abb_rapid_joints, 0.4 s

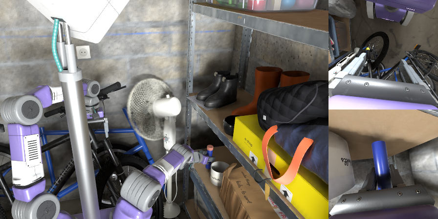R joints 44 79 7 42 44 -34 -53, 573 -692 86, 42 -80 -42, 89 46 0, 37. L joints -42 22 -2 93 -15 79 45, 362 -28 459, 0 0 -100, 0 100 0, 94. Torso joints 42. Camera -737 -62 1074, 88 -23 -42, -25 -97 0
T_ROB_R: MoveAbsJ [43.8,78.8,7.4,41.8,44.3,-34.5,-52.8], vmax, fine, tool0;
T_ROB_R: g_MoveTo 37.4;
T_ROB_L: MoveAbsJ [-41.9,21.8,-1.6,92.5,-14.8,79.3,44.8], vmax, fine, tool0;
T_ROB_L: g_MoveTo 94.0;
Set_torso [42.1];

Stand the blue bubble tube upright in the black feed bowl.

T_ROB_R: MoveAbsJ [42.1,61.0,10.2,67.2,44.3,-44.5,-50.1], vmax, fine, tool0;
T_ROB_R: g_MoveTo 32.5;
